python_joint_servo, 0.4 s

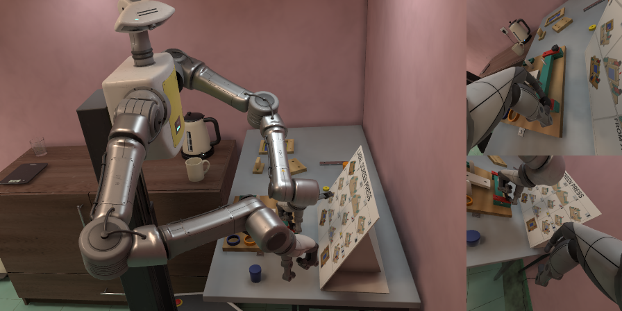R joints -9 70 -6 121 75 -51 -18, 465 -442 151, 0 0 -100, 74 67 0, 17, tips 16 27 122, 17 75 123, 7 47 80, -11 43 71. L joints 77 -11 -97 59 95 -101 -158, 477 -132 60, 0 0 -100, 43 -90 0, 9, tips 17 -33 122, 18 -69 124, 7 -49 68, -11 -47 60. Torso joints 909. Base. Camera 399 -1259 922, -7 89 -45, 99 3 -11
right.servo_j([-0.166, 1.216, -0.113, 2.115, 1.306, -0.899, -0.308])
right.gripper.move(0.017)
right.move_thumb(0.016, 0.027, 0.122)
right.move_index(0.017, 0.075, 0.123)
right.move_middle(0.007, 0.047, 0.080)
right.move_ring(-0.011, 0.043, 0.071)
left.servo_j([1.339, -0.191, -1.688, 1.037, 1.654, -1.761, -2.753])
left.gripper.move(0.009)
left.move_thumb(0.017, -0.033, 0.122)
left.move_index(0.018, -0.069, 0.124)
left.move_middle(0.007, -0.049, 0.068)
left.move_ring(-0.011, -0.047, 0.060)
torso.move(0.909)
base.move(0.000, 0.000, 0.000)

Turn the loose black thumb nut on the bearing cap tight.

right.servo_j([-0.164, 1.217, -0.113, 2.117, 1.306, -0.900, -0.306])
right.move_thumb(0.016, 0.028, 0.122)
left.servo_j([1.288, -0.119, -1.520, 0.954, 1.819, -1.689, -2.298])
left.gripper.move(0.012)
left.move_thumb(0.017, -0.032, 0.122)
left.move_index(0.018, -0.070, 0.123)
torso.move(0.908)
